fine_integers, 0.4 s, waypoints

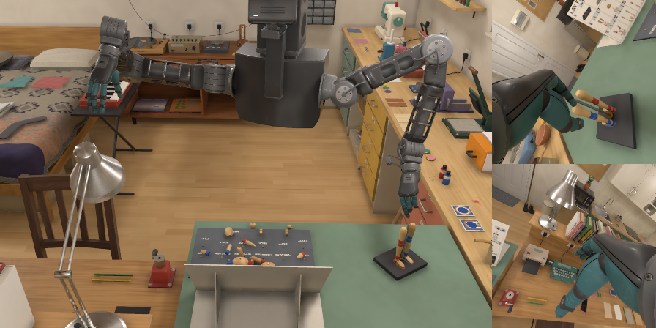R 478 -434 610, 0 0 -100, 100 0 0, 96, tips 15 -12 123, 21 106 124, 4 106 125, -13 107 122. L 222 526 201, 19 28 -94, -98 17 -14, 15, tips 15 -25 125, 15 -68 125, 7 -44 74, -10 -40 66. Base. Camera 1619 347 1186, -82 -25 -52, -29 96 0
47838,-43420,60955,-22209,-22208,-2,9600,1496,-1207,12305,2111,10567,12423,396,10634,12532,-1254,10670,12162,22237,52559,20097,-18334,21256,1288,1534,1490,-2545,12477,1541,-6786,12540,659,-4371,7411,-968,-4028,6563,0,0,0

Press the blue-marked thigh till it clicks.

47841,-43419,60961,-22207,-22205,-6,9600,1492,-1200,12307,2112,10562,12425,393,10631,12533,-1256,10666,12164,23370,53631,20108,-22010,19389,-581,1504,1496,-2555,12478,1528,-6817,12593,652,-4298,7378,-970,-4027,6573,-1,4,-3
